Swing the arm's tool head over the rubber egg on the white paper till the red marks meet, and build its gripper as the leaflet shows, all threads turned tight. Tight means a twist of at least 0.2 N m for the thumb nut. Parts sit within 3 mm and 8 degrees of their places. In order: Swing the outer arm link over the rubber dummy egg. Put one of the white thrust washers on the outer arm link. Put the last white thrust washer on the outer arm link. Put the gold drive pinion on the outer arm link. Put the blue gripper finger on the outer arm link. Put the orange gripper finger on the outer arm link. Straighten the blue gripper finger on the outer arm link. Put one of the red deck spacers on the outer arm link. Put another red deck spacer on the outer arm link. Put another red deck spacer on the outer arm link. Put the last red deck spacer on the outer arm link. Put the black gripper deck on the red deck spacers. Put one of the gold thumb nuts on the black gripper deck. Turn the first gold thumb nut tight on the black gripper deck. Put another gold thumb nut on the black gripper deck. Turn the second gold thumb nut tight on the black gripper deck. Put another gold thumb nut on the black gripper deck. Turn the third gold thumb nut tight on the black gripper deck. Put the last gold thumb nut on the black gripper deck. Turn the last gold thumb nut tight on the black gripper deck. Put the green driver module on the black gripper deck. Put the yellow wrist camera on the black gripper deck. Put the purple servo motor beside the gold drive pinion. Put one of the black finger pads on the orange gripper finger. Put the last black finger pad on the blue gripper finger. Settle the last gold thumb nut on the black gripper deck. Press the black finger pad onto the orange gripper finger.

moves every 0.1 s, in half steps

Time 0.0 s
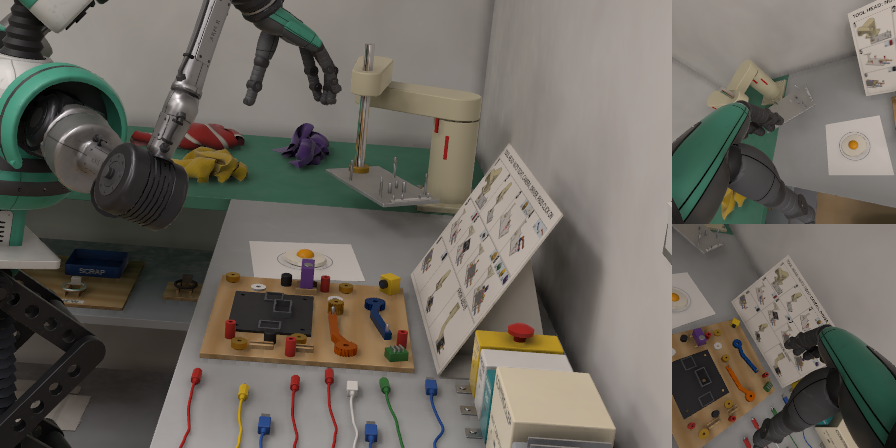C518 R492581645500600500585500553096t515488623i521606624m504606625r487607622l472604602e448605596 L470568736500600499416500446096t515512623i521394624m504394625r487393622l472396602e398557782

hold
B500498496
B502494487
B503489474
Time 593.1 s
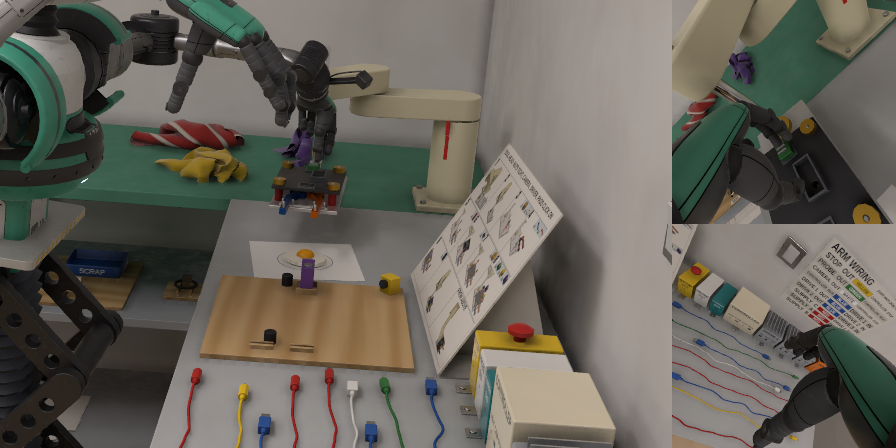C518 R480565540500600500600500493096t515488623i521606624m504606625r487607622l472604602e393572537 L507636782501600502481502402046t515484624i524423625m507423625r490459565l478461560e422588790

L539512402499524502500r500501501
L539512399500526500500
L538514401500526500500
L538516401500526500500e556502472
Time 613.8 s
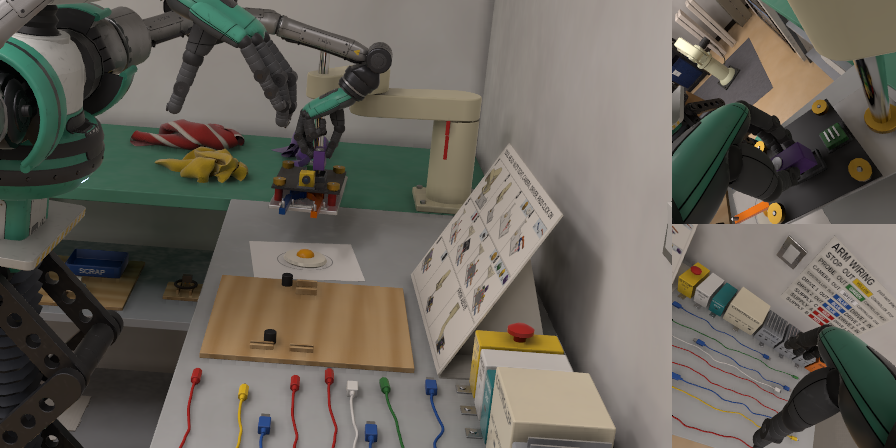C518 R480565540500600500600500493096t515488623i521606624m504606625r487607622l472604602e393572537 L505634781503600501600497492016t515471624i524439625m506439625r490458556l478458551e449570773

L497510500505498485500e471508525
L497508500505500485500e474512525
L499506502503500490500
L500504500
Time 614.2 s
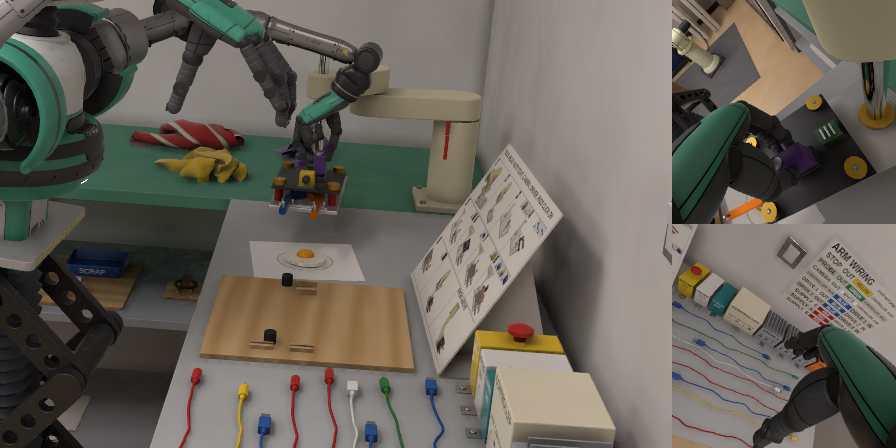C518 R480565540500600500600500493096t515488623i521606624m504606625r487607622l472604602e393572537 L505636781513599504599488492016t515471624i524439625m506439625r490458556l478458551e444572777

L501504498t502473490m500513495r500499500
L500504500
L500504500
L498504499
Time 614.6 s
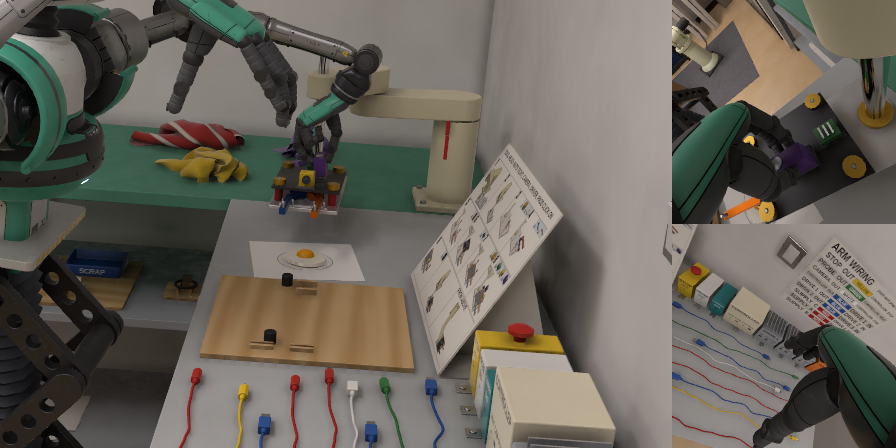C518 R480565540500600500600500493096t515488623i521606624m504606625r487607622l472604602e393572537 L506637781513599504599487492016t515471624i524440625m507439626r490457556l478458551e444572777

L500498500
hold
L500500500
hold
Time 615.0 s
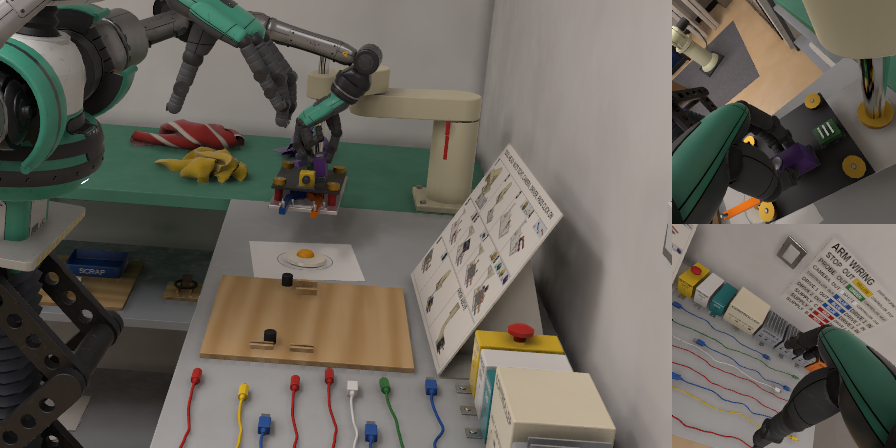C518 R480565540500600500600500493096t515488623i521606624m504606625r487607622l472604602e393572537 L506637781513599504599487492016t515471624i524440625m507439626r490457556l478458551e444572777

hold
hold
L497500497
L494500495
L492498493499500502500
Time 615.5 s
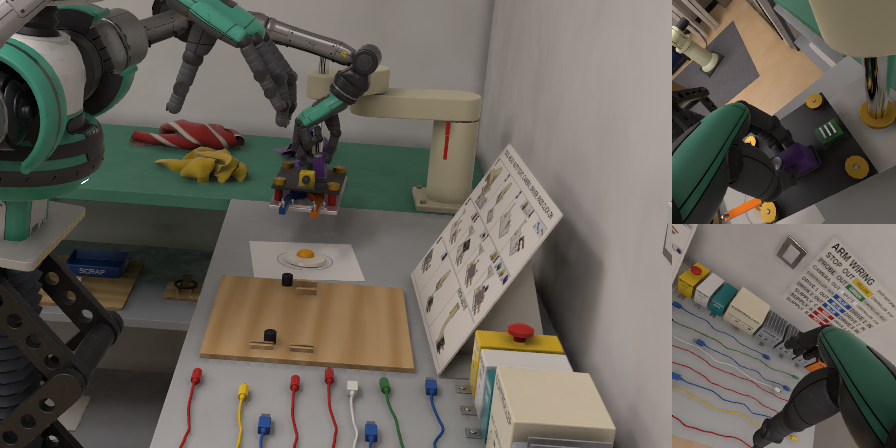C518 R480565540500600500600500493096t515488623i521606624m504606625r487607622l472604602e393572537 L505637780513599504599487492016t515471624i524440625m507439626r490457556l478458551e443572777

L493498496
L498500499498500506500
L504502501495500512500
L506502502494500516500
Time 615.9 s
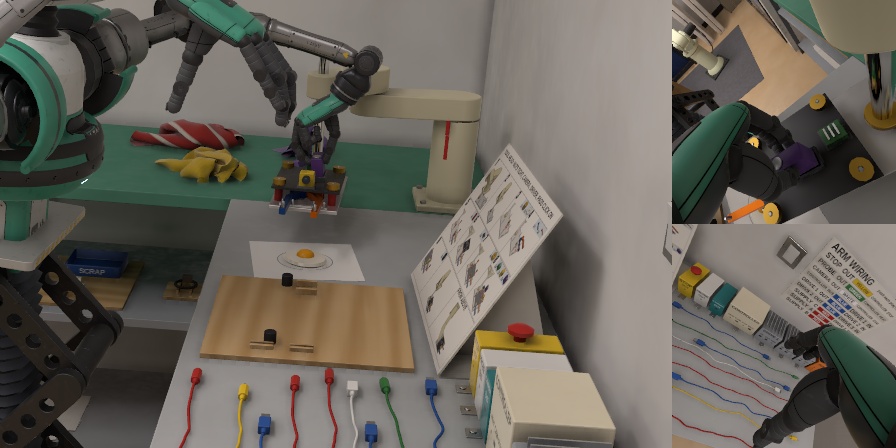C518 R480564540500600500600500493096t515488623i521606624m504606625r487607622l472604602e393572537 L505638780509600502599492492016t515471624i524440625m507439626r490457556l478458551e445572776

L504502501495500515500
L504502501
hold
L500500500
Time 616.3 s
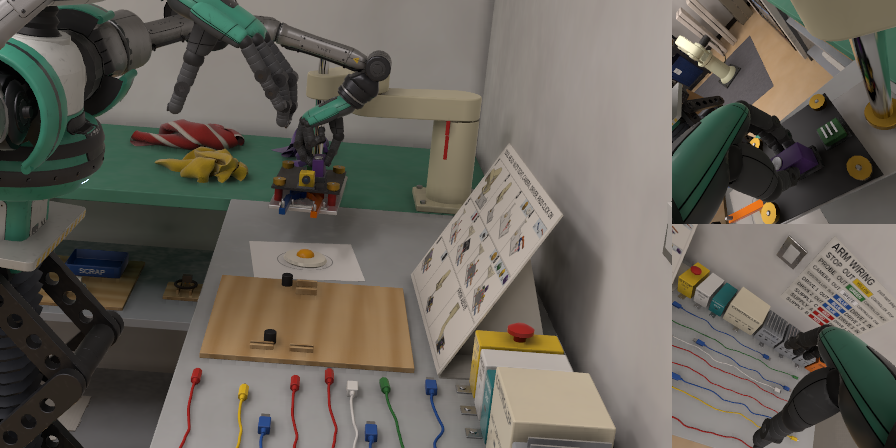C518 R480565540500600500600500493096t515488623i521606624m504606625r487607622l472604602e394572537 L505638780502600500600498493016t515471624i524440625m507439626r490457556l478458551e449573773

hold
hold
hold
L502500501
L502502501
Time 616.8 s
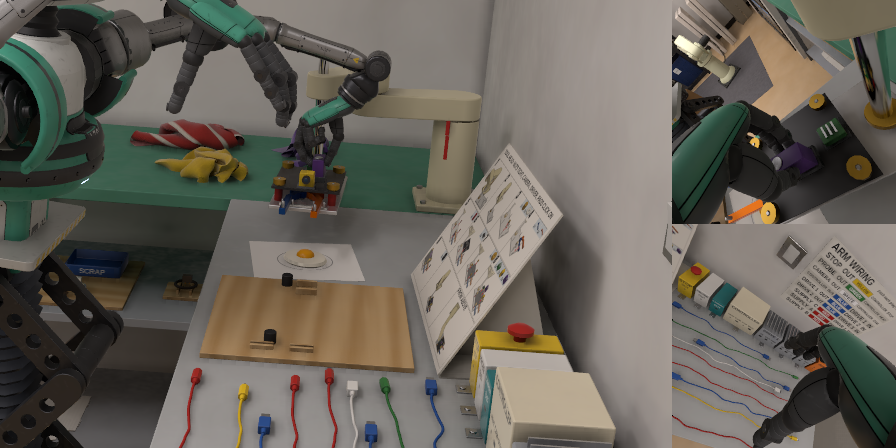C518 R480565540500600500600500493096t515488623i521606624m504606625r487607622l472604602e393572537 L505638780502600500600498493016t515471624i524440625m507439626r490457556l478458551e449573773

L502504501t504473490m499514493
L502506501
L502508501
L500506500
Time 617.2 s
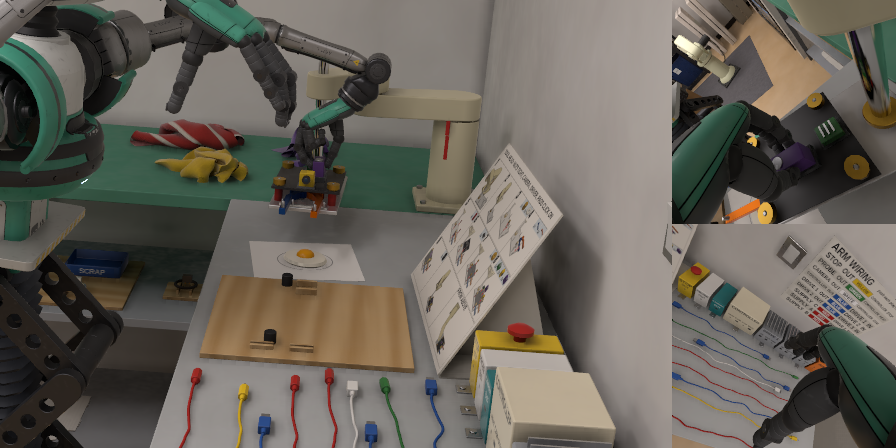C518 R480565540500600500600500493096t515488623i521606624m504606625r487607622l472604602e393572537 L506640781502600500600498493016t515471624i524440625m507439625r490457556l478458551e450574773

L500506500
L500506500
L500506500
L500506500499500502500
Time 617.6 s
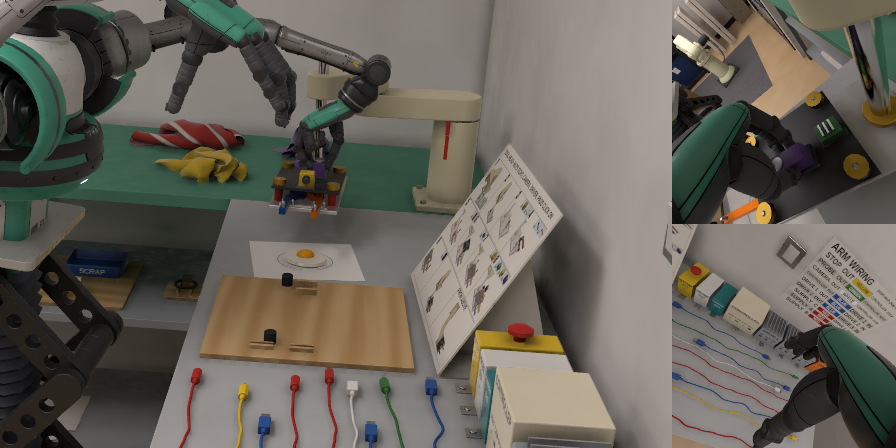C518 R480565540500600500600500493096t515488623i521606624m504606625r487607622l472604602e393572537 L506640781502600500600498493016t516471624i524440625m507440625r490457556l478458551e450574773

hold
L500500500500500500500
hold
hold
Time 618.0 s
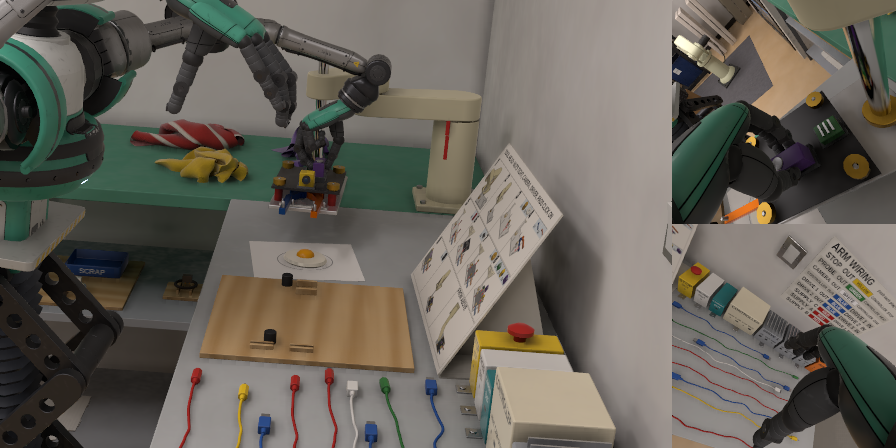C518 R480565540500600500600500493096t515488623i521606624m504606625r487607622l472604602e393572537 L506640781502600500600498492016t516471624i524440625m507440625r490457556l478458551e450574773

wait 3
Lt502483495i498508497m499508497
Lt500497500i500501500m500501500
Lt500501500i500499500m500499500
Lt500501500i500498500m500499500
Lt500501500i500498500m500498500
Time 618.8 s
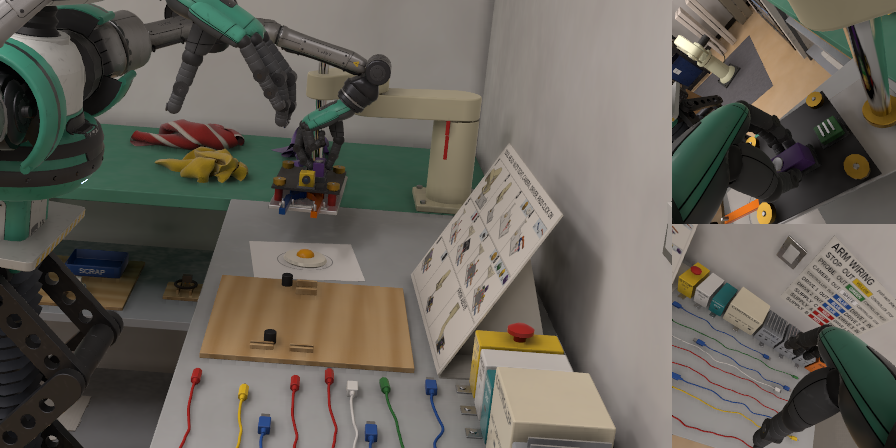C518 R480565540500600500600500493096t515488623i521606624m504606625r487607622l472604602e393572537 L506640781502600500600498493020t516473624i524438625m507438626r490457556l478458551e450574773

Lt500502500i500498500m500498500
Lt500505500i500494500m500492500r500501502l500501502
Lt500504500m500493500r500503504l501502503
Lt500501500m499495500r500502506l501502506
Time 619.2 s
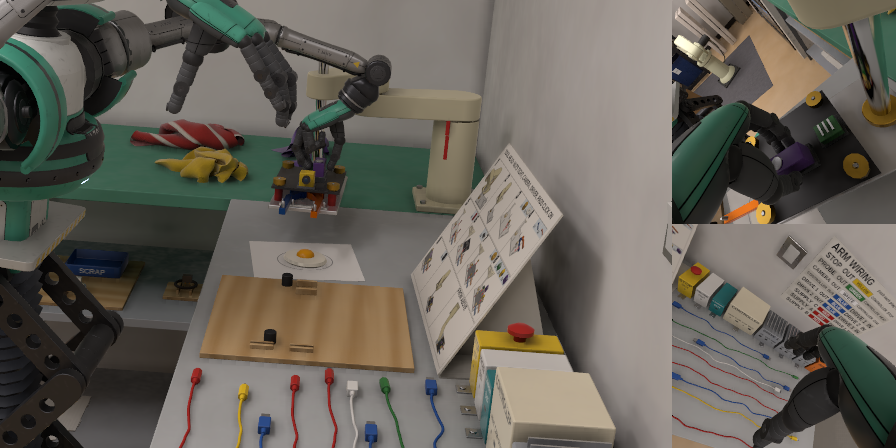C518 R480565540500600500600500493096t515488623i521606624m504606625r487607622l472604602e393572537 L506640781502600500600498493030t515477624i524433625m507432626r490458558l478459553e450574773

Lm499499500r500501504l500501503
L500492500i499498500m499499500r500500502
L500470500r500500502l500500502
L500452497
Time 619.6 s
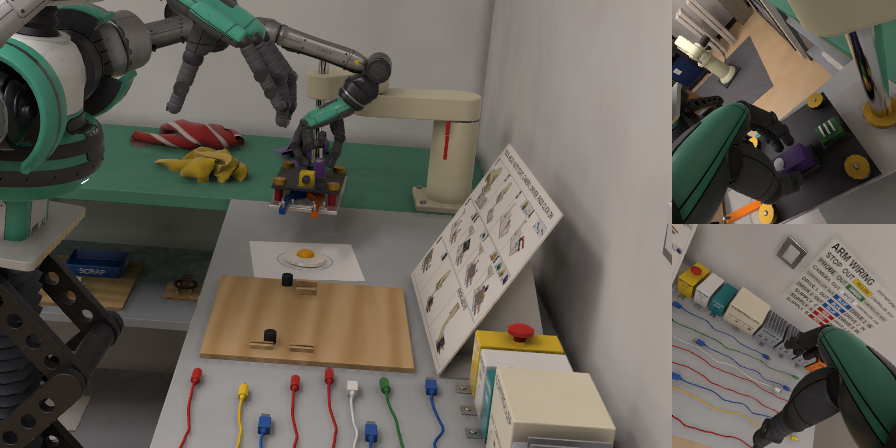C518 R480565540500600500600500493096t515488623i521606624m504606625r487607622l472604602e393572537 L506638781502600500600498493031t515476624i524430625m506430626r490460562l478460556e449574773

L498444493r500500502e495464493
L498450487500506500500r500500502l500500502e498460490
L497468479500518500500r500500502e497470495
L496492470499528502500r500500502
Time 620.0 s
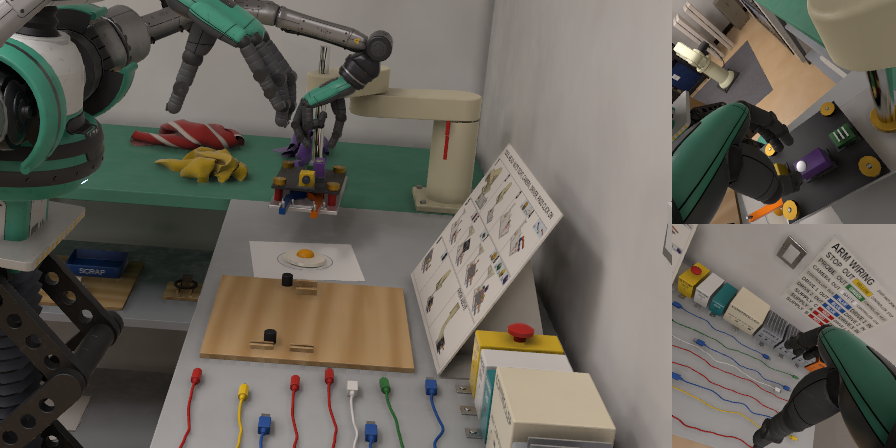C518 R480565540500600500600500493096t515488623i521606624m504606625r487607622l472604602e393572537 L505628778502600500599498487032t515476624i523430625m506430626r490460565l478460559e448567772

L495506459500534500500
L494512452500536500500l501501500
L493512449500538500500
L492512448500538500500
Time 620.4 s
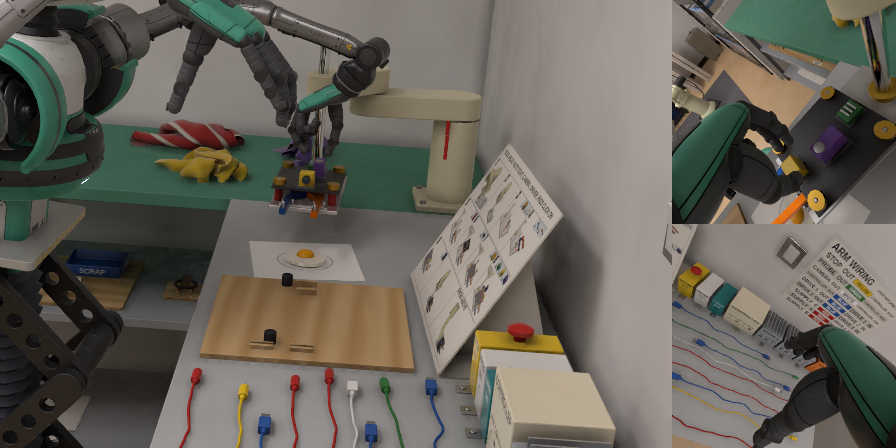C518 R480565540500600500600500493096t515488623i521606624m504606625r487607622l472604602e393572537 L504630768502600499592498461032t515476624i523430625m506430626r490460566l479461559e447565772

L493512447500538500500
L493512449500538500500
L493512449500538500500
L493514449500538500500e503486490
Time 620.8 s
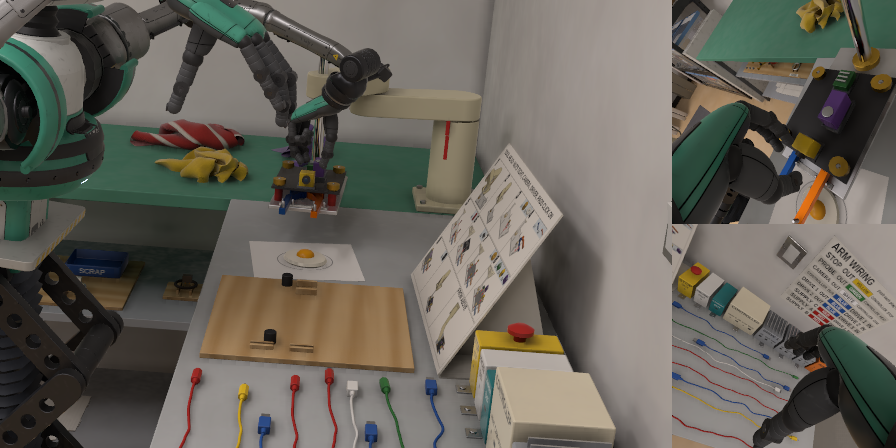C518 R480565540500600500600500493096t515488623i521606624m504606625r487607622l472604602e393572537 L503633757502600499578498437032t515476624i523430625m506430626r490460566l479461559e447564771

L493516449500538500500
L492516448500538500500
L493518447499538502500
L493520449500538500500
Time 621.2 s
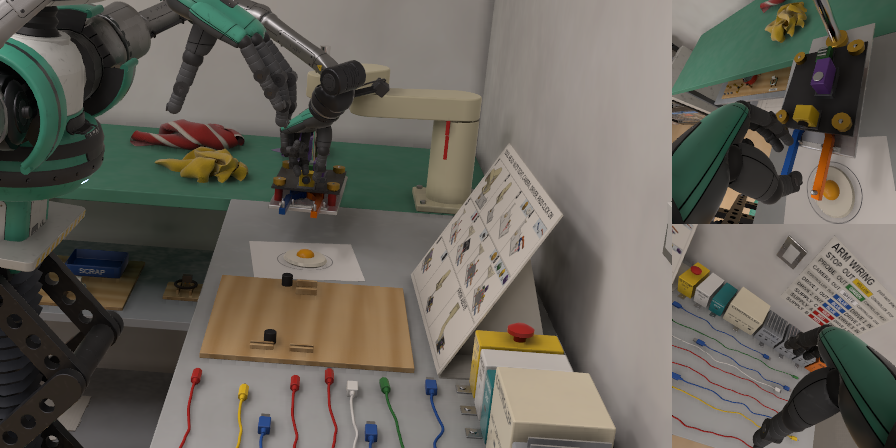C518 R480565540500600500600500493096t515488623i521606624m504606625r487607622l472604602e393572537 L501636746502600499557499418032t515476624i523430625m506430626r490460566l479461559e449562769

L492522448500540500500
L493520447500540500500
L493522444500538500500
L493526444500538500500
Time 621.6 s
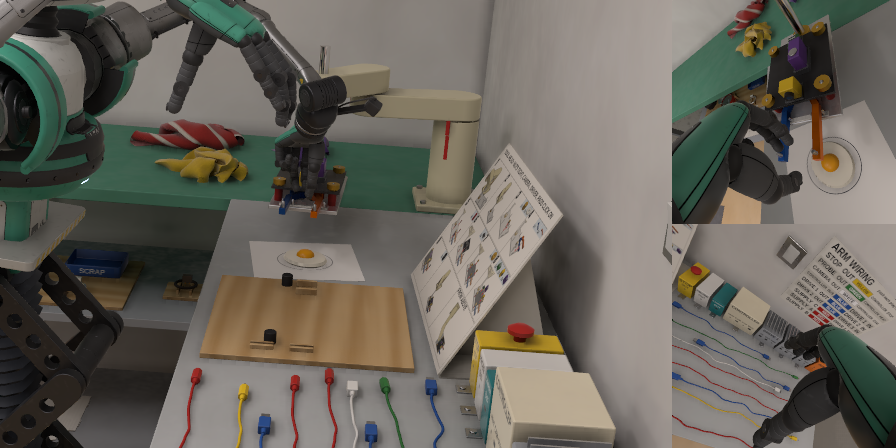C518 R480565540500600500600500493096t515488623i521606624m504606625r487607622l472604602e393572537 L500641735501600500531499405032t515476624i523430625m506430626r490460566l479461559e452562765

L492528445499538502500
L492528445499538502500e521498473
L492530445500538500500
L493530444498538499500e522516477
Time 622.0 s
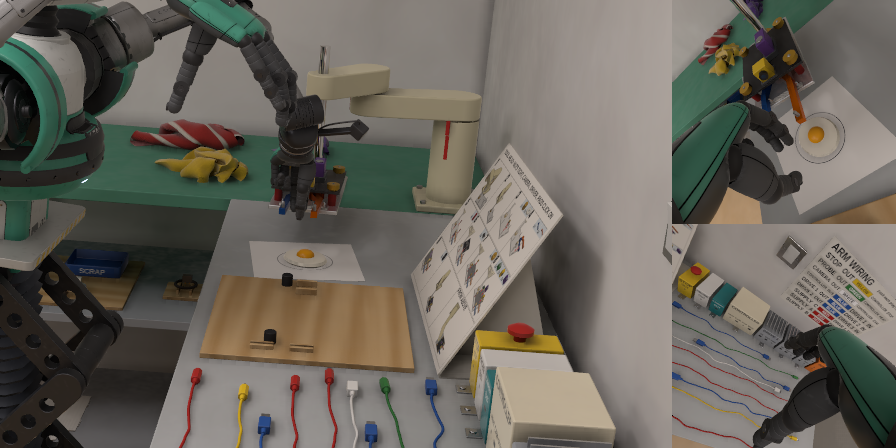C518 R480564540500600500600500493096t515488623i521606624m504606625r487607622l472604602e393572537 L499648723501600500503500400032t515476624i523430625m506430626r490460566l479461559e457561759

L493530444498538499500e521522481
L493530447500538500500e521518479
L492530445500538500500
L492532448500538500500
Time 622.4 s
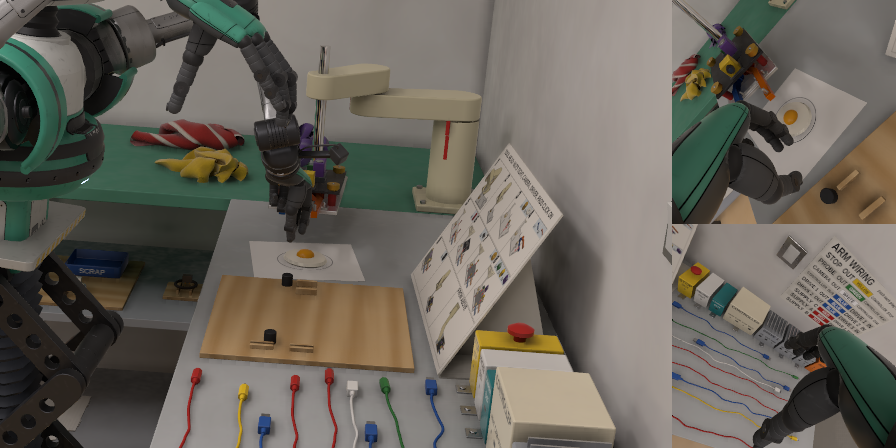C518 R480565540500600500600500493096t515488623i521606624m504606625r487607622l472604602e393572537 L497654711500600500475500403032t515476624i523430625m506430626r490460566l479461559e462565754

L492530454500536500500
L494530464500528500500
L497532476498516499500e513530490
L499528486498506499500e510534501
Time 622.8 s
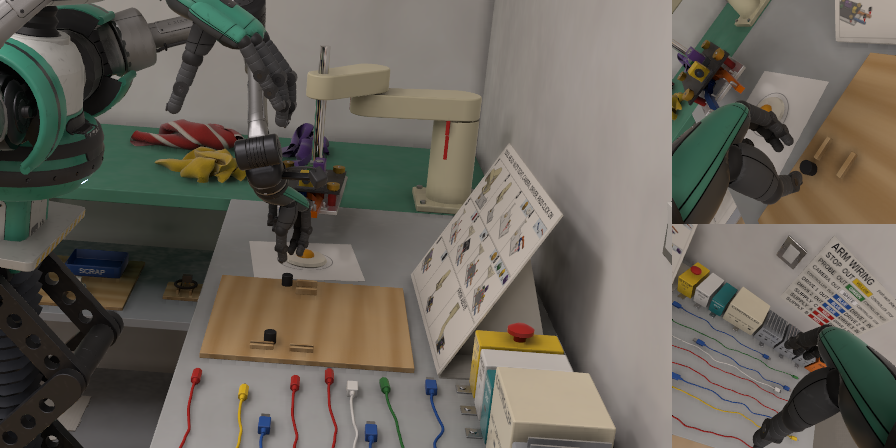C518 R480565540500600500600500493096t515488623i521606624m504606625r487607622l472604602e393572537 L496661703500600500456500410032t515476624i523430625m506430626r490460566l479461559e465569749

L500516494e506524502
Le502508501
hold
hold
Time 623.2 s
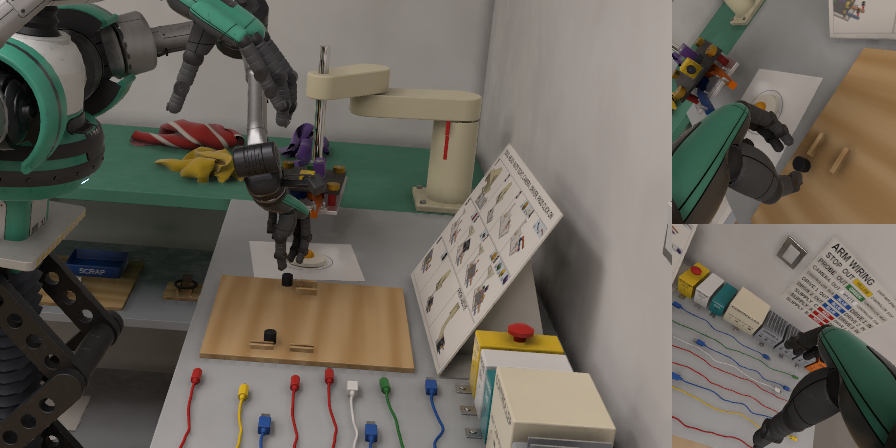C518 R480565540500600500600500493096t515488623i521606624m504606625r487607622l472604602e393572537 L496663702501600500456500410032t515476624i523430625m506430626r490460566l479461559e466572749

L497516503
L497532503
L499536502
L500530500
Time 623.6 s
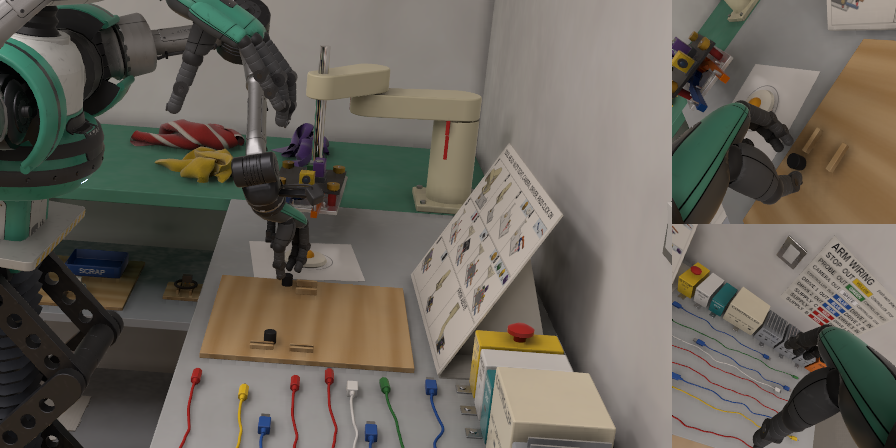C518 R480565540500600500600500493096t515488623i521606624m504606625r487607622l472604602e393572537 L496668703501600500456500410032t515476624i523430625m506430626r490460566l479461559e467575748

L498518499
hold
L499500502
Lt500497500i500503500m500504500
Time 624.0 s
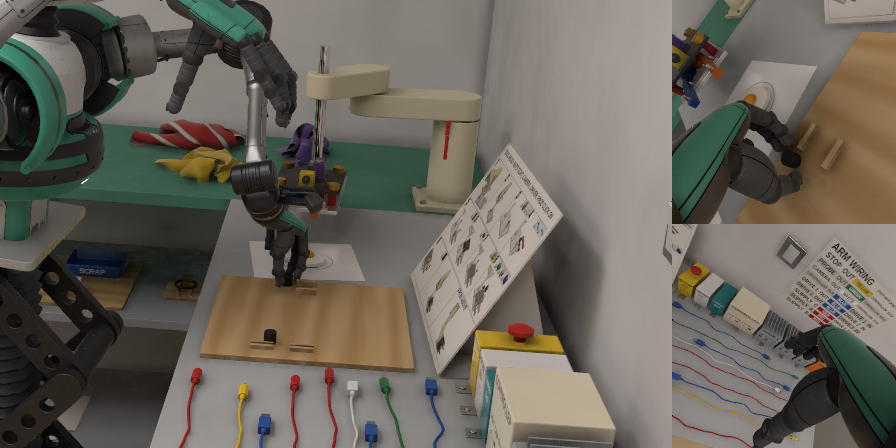C518 R480565540500600500600500493096t515488623i521606624m504606625r487607622l472604602e393572537 L496671702501600500456500410032t515476624i523430625m506430626r490460566l479461559e468576748

Lt500495500i500505500m500506500
hold
Lt499495500i500505500m500506500
Lt499496500i500505500m500506500
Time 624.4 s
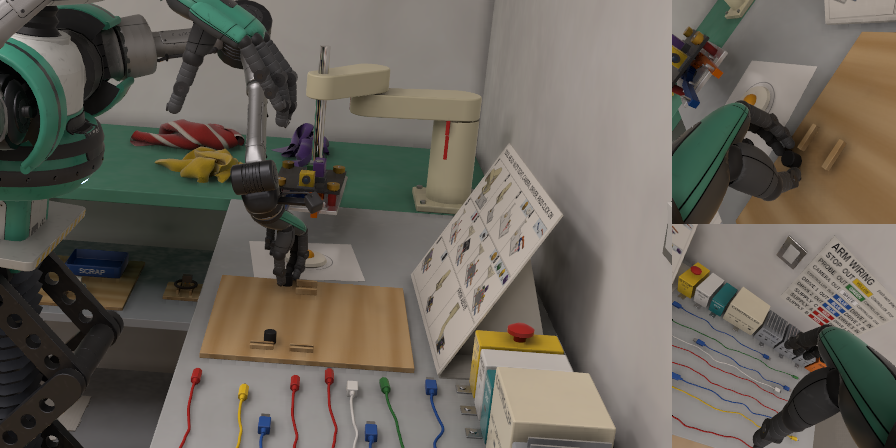C518 R480565540500600500600500493096t515488623i521606624m504606625r487607622l472604602e393572537 L496671703501600500456500410021t515471624i523435625m506436626r490460566l479461559e468576748

Lt500496500i500505500m500506500
Lt500495500i500505500m500506500
Lt500495500i500505500m500506500
Lt500499499i500501499m500502499
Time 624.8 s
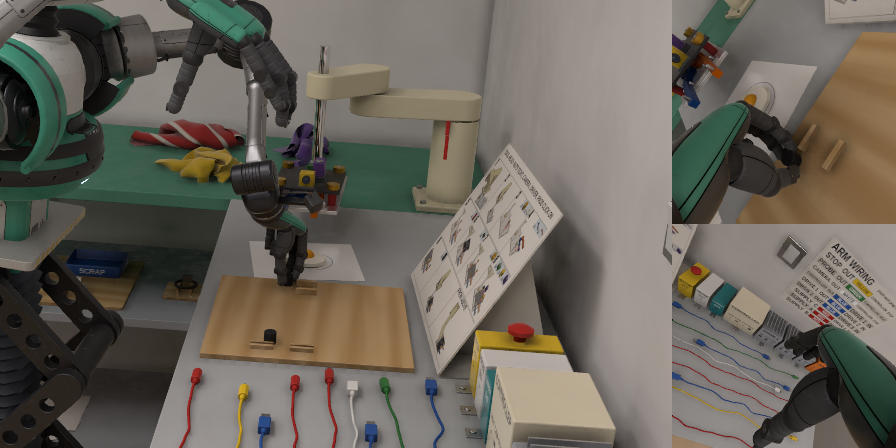C518 R480565540500600500600500493096t515488623i521606624m504606625r487607622l472604602e393572537 L496671703501600500456500410012t515468625i524440626m506442626r490460566l479461559e468576748

Lt501488496i499505498m500505497r500500499l500499499
Lt503478491i498510496m500509494r500500497l500500498
Lt503471488i498514495m499513493l501500497
Lt503474489m499511494r500500497l501500497
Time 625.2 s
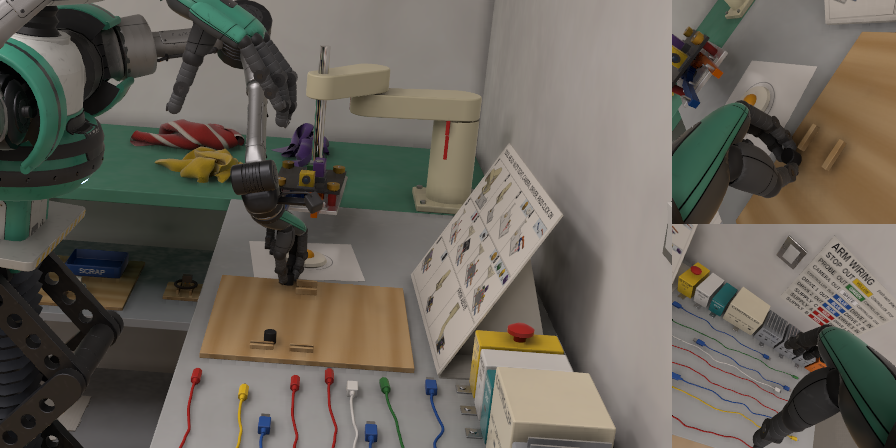C518 R480565540500600500600500493096t515488623i521606624m504606625r487607622l472604602e393572537 L496671703501600500456500410008t515465623i524439626m506445624r490460564l479461557e468576748

L500496500i497516494m499510495r500500497
L500476506502502501500i496517493m500508496r500500497l500500498
L504452514502506501500i496518493r500500497l500500498
L510436538499516502500r500500497l500500498e462468560
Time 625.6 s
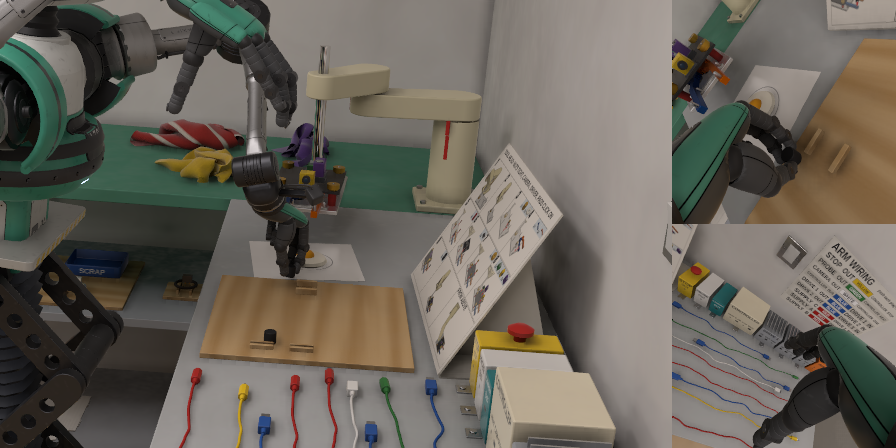C518 R480565540500600500600500493096t515488623i521606624m504606625r487607622l472604602e393572537 L496666704500600500454500411006t515464623i524439626m506447624r490460560l479461555e466573750

L516430561499524502500e441482594
L519428577500528500500r500499498l500499498e424500606
L522430582501530498500e413510605
L524436586501532498500e401520600
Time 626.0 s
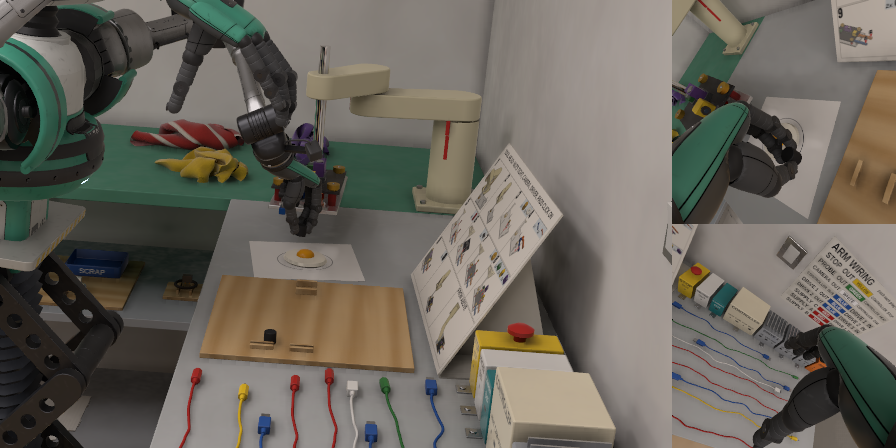C518 R480564540500600500600500493096t515488623i521606624m504606625r487607622l472604602e393572537 L500651719500600500438500422006t515464623i525439626m506447624r491459558l479460552e451572771

L524444586500534500500m500507497r499499499l500499499e397532586
L522456582500532500500e403544570
L520470575501528498500
L513494553503518500500i496519492r500499499l500499499
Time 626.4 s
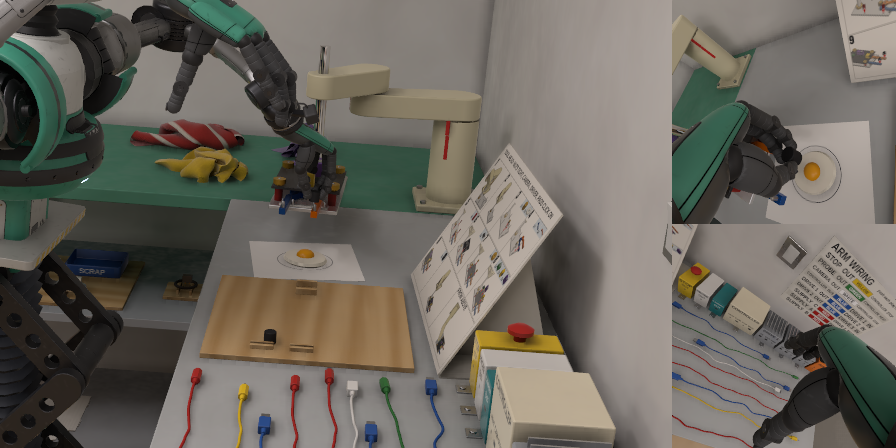C518 R480564540500600500600500493096t515488623i521606624m504606625r487607622l472604602e393572537 L504641736500600500421500438006t515464623i525439626m506447624r490458557l478459551e430579786

L507510529
L504510511500504500500
hold
hold
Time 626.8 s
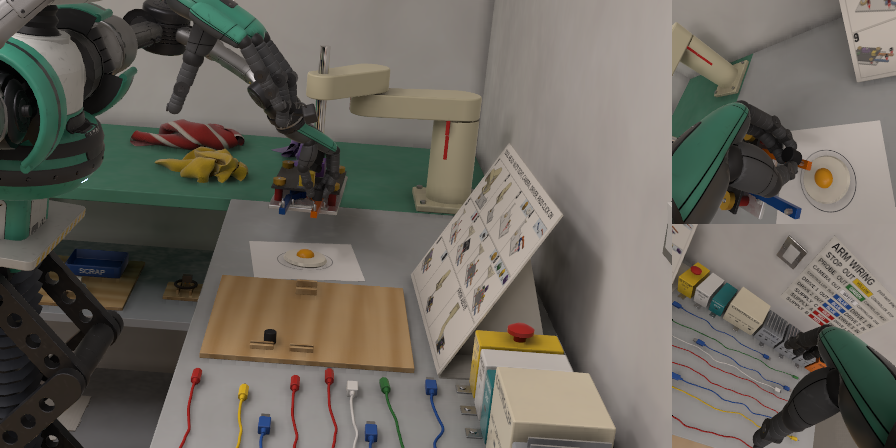C518 R480565540500600500600500493096t515488623i521606624m504606625r487607622l472604602e393572537 L505643740500600500419500442006t515464623i525439626m506447624r490458556l478458551e427581788

L498500499
hold
L497502500501498498500
L497504500
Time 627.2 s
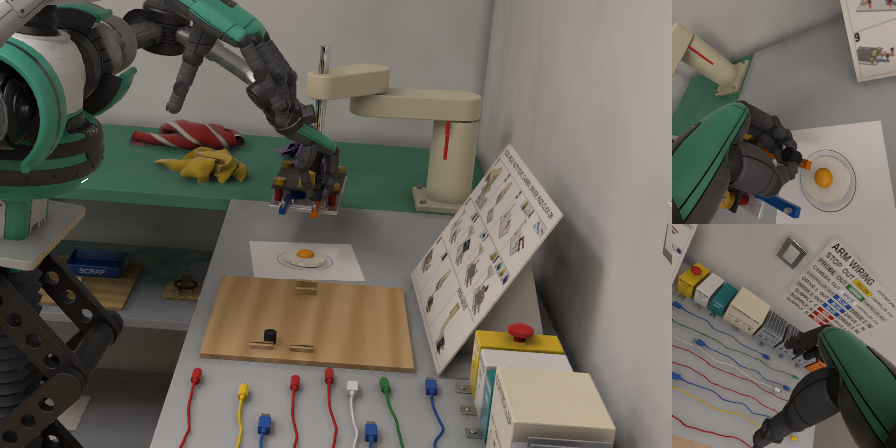C518 R480565540500600500600500493096t515488623i521606624m504606625r487607622l472604602e393572537 L505643740500600501419501441006t515464623i525439626m506447624r490458556l478458551e427581788

L496506502
L496506502498498499500t503477491m499506497r500499499
L497508500
L497508500
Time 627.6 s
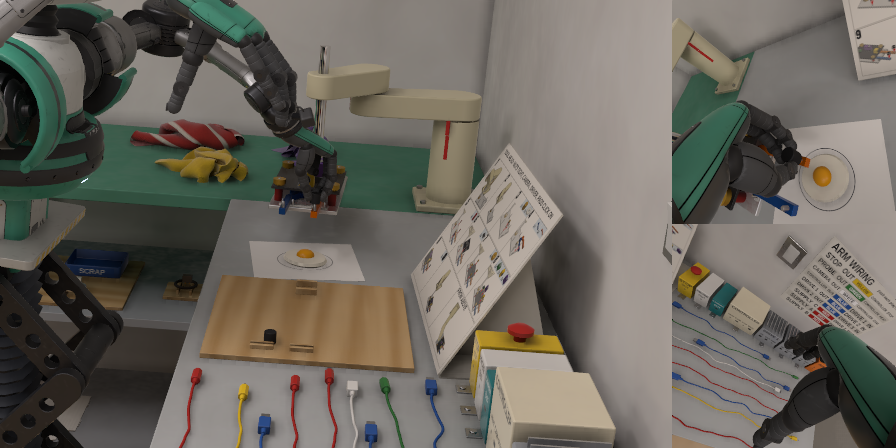C518 R480565540500600500600500493096t515488623i521606624m504606625r487607622l472604602e393572537 L504645740501600500420501440006t515464623i525439626m505447624r490457556l478458551e426582788

L500506500
L500504500
L500506500
L500508500t504477490i496520491
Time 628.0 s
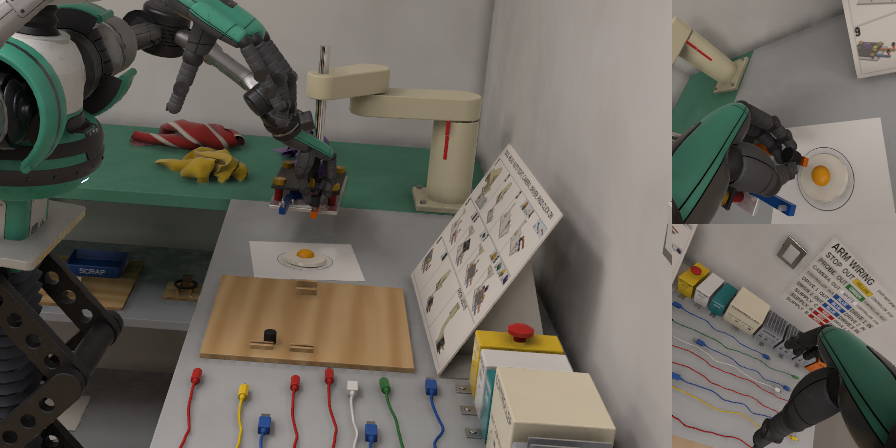C518 R480565540500600500600500493096t515488623i521606624m504606625r487607622l472604602e393572537 L504646740501600500420501440006t515464623i525439626m505447624r490457555l478458550e427582788

L500508500
L500508500
L498506499506500500500
L498506496508500499500
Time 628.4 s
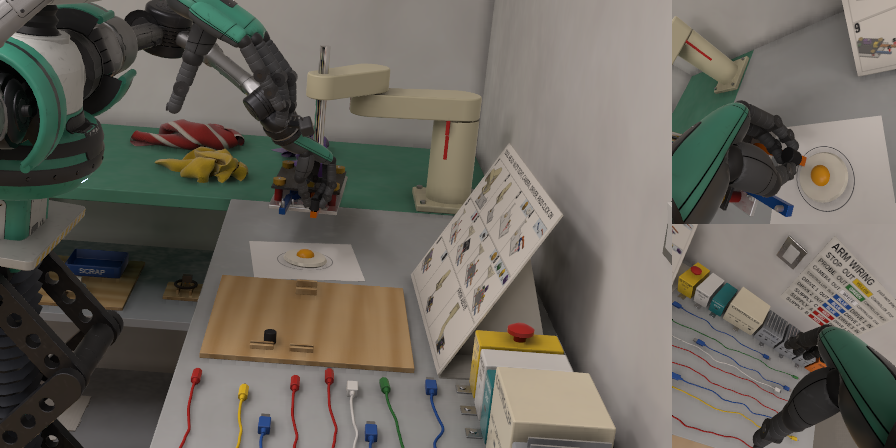C518 R480565540500600500600500493096t515488623i521606624m504606625r487607622l472604602e393572537 L504648740501600503420502440005t513463623i527441625m505447624r490457555l478458550e428582788

L500506494511500499500t507477490
L500506494511500499500
L500506494511500499500i493519491m500505497
L500508494511500499500
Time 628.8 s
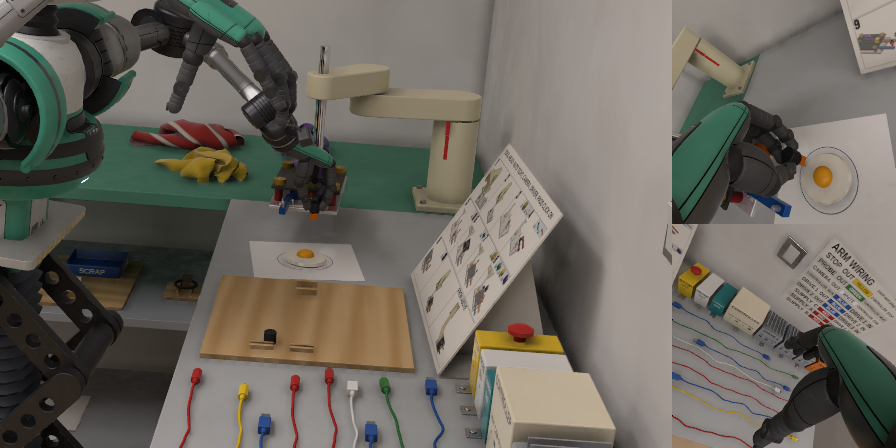C518 R480565540500600500600500493096t515488623i521606624m504606625r487607622l472604602e393572537 L504649740502599511420508441005t514463623i526440625m505447624r490457555l478458550e432581786

L498508496
L500508497503500500500
L500508500
L500508500t506478491i495522491m501504499
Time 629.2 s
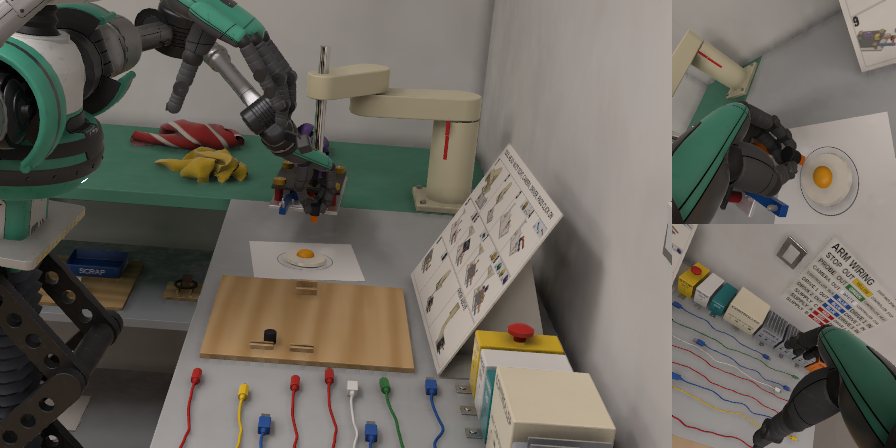C518 R480565540500600500600500493096t515488623i521606624m504606625r487607622l472604602e393572537 L504650740502599513420510441005t515463623i524439625m505447623r490457555l478458550e434581785

L499510502
L500512500i497520492
L498514499
L498516499t504476490i499522491m500502499e499514502
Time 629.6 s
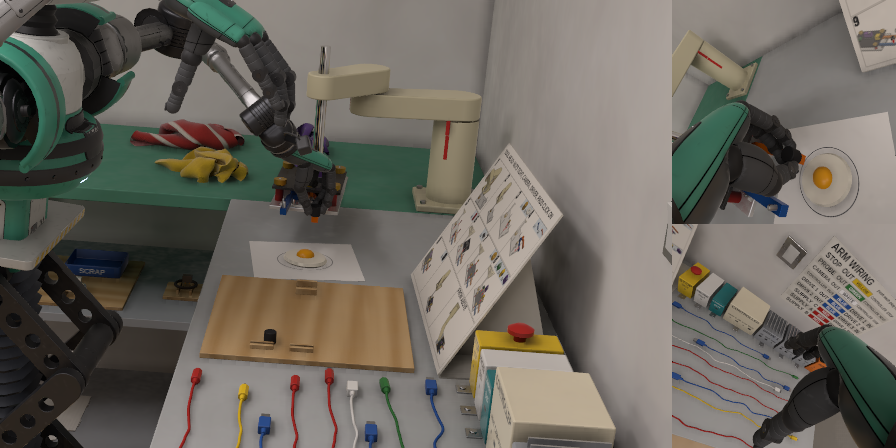C518 R480565540500600500600500493096t515488623i521606624m504606625r487607622l472604602e393572537 L505651740503599514420511441006t517463623i525438626m506448624r490457555l478458550e434581785

Lt504477490i496523490e500510503
L500500500e501494498
hold
hold
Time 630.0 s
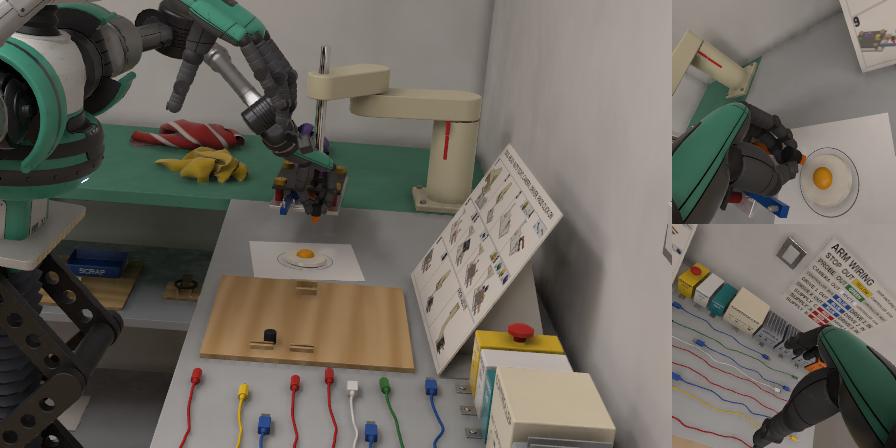C518 R480564540500600500600500493096t515488623i521606624m504606625r487607622l472604602e393572537 L505651740502599513420510441005t516463623i526439625m506448624r490457555l478458550e434581785

hold
hold
L498502499
L498500499499502502500i494523490m500501500
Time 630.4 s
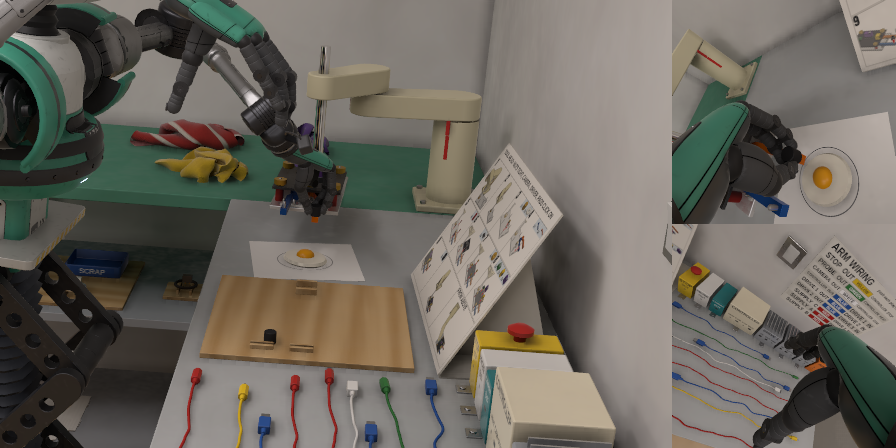C518 R480565540500600500600500493096t515488623i521606624m504606625r487607622l472604602e393572537 L505650740502599513420510441005t516463623i526439625m506447624r490457555l478458550e434581785

L496496499495502503500
L497492500489500504500
L499490502487500502500i500521492
L499490502487500502500t504477491i502523491
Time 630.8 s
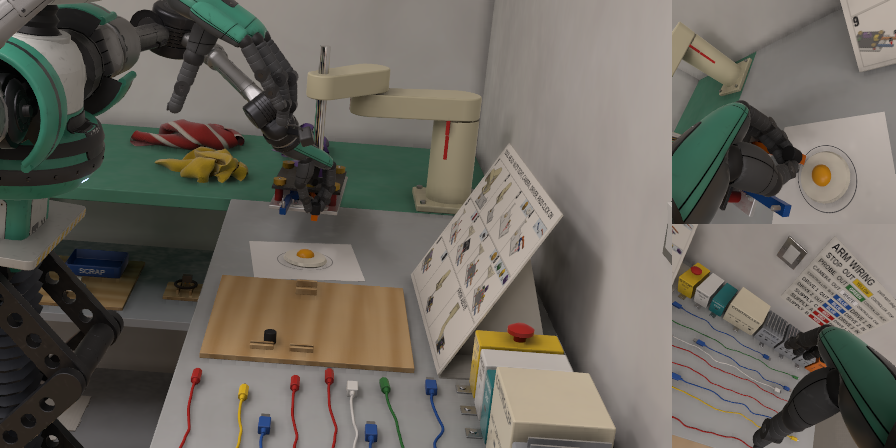C518 R480564541500600500600500493096t515488623i521606624m504606625r487607622l472604602e393572537 L504650740500600507420504441006t517463623i521437626m506448624r490457555l478458550e431582786

L499490502489500501500
L500490500489500501500t502479492i498523491m499508495
Lt502479491i494523490m499507496
hold
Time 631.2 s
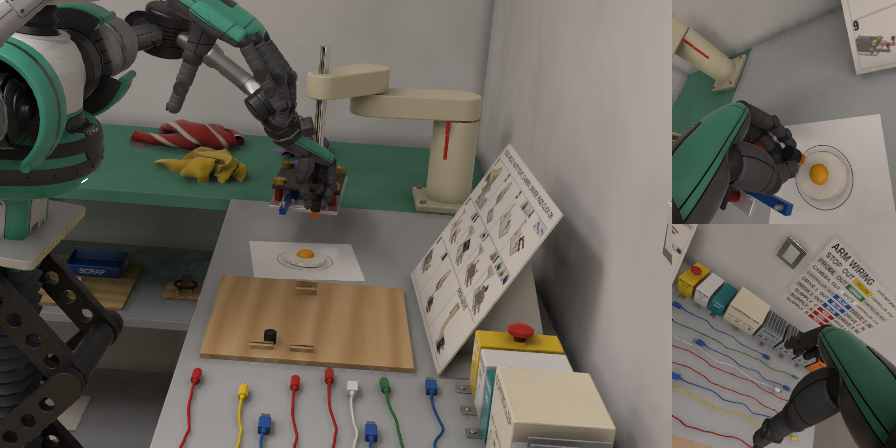C518 R480565540500600500600500493096t515488623i521606624m504606625r487607622l472604602e393572537 L504648740500600500420500440002t515462623i522437626m505454620r490457555l478458550e428583788

Lt503478491i495526489m500500501
Lt504478491i500523492
Lt504477490i501527489m500500501
hold
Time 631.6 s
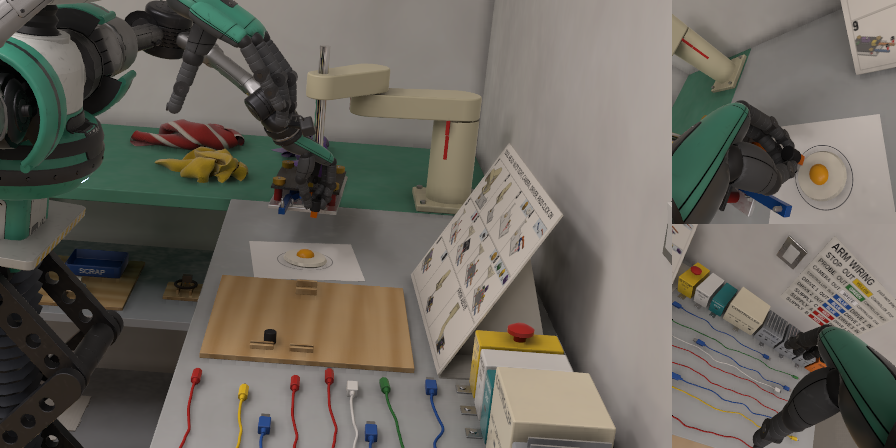C518 R480565540500600500600500493096t515488623i521606624m504606625r487607622l472604602e393572537 L504648740500600500420500441002t515462623i519436626m505454621r490457555l478458550e427583788

L500500500
hold
Lt501486495i504516495
Lt500498499i501502499
Lt500501500i500499500m500499500
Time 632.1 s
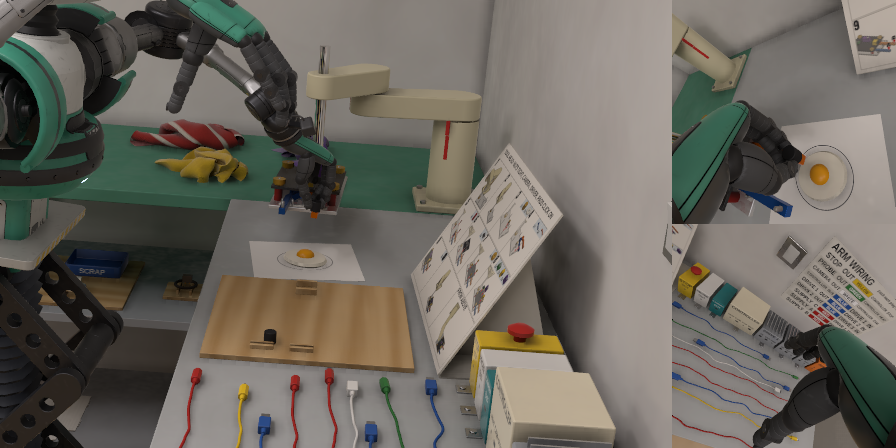C518 R480565540500600500600500493096t515488623i521606624m504606625r487607622l472604602e393572537 L504648741500600500420500440003t516463624i518436626m505454621r490457555l478458550e427583788

Lt500501500i499499500m500498500
Lt500502500i499499500m500497500
Lt500502500i499498500m500496501
Lt500507500i501494499m500485502r500501502l500501501
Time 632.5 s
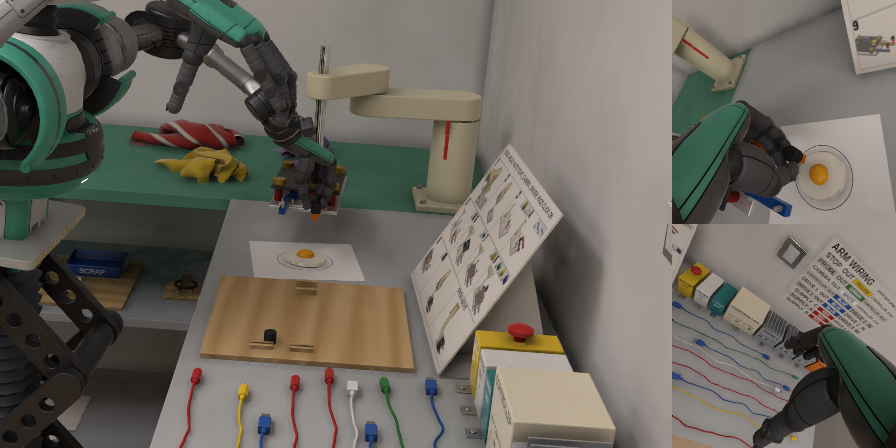C518 R480565540500600500600500493096t515488623i521606624m504606625r487607622l472604602e393572537 L504648740500600500420500440009t516466624i517433626m505451622r490457556l478458550e428583788

Lt500507501i504494499m501483503r500502506l501502505
Li505498500m501485503r500502504l500502504
Lt499503501i503503500r500500505l501501506
L500492500t499505500i503501500m501494501r500501505l500501504
